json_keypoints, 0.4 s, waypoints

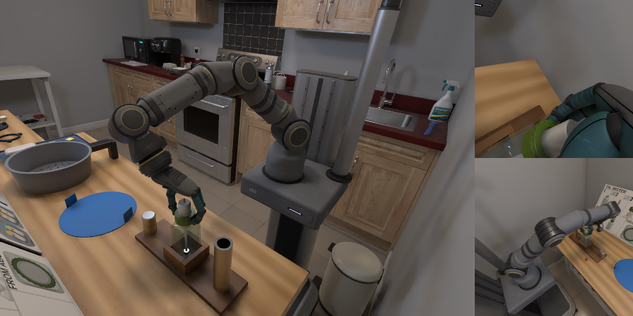R 498 -9 141, 0 0 -100, -31 95 0, 36, tips 13 15 104, 18 64 105, 3 65 105. Base. Camera 770 317 500, -72 -53 -46, -62 78 7
{"arm": {"points": [498.5, -9.7, 261.4, 506.7, -36.2, 141.3, 489.1, 17.3, 141.5], "thumb": [12.7, 15.2, 104.4], "index": [18.4, 63.5, 105.1], "middle": [3.4, 64.5, 105.3]}, "base": [0.0, 0.0, 0.000]}

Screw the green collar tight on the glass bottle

{"arm": {"points": [497.7, -6.9, 261.6, 487.4, -25.3, 141.6, 508.8, 11.2, 141.6], "thumb": [13.8, 27.0, 102.5], "index": [17.3, 56.0, 103.6], "middle": [3.4, 59.0, 103.7]}, "base": [0.2, 0.3, 0.000]}
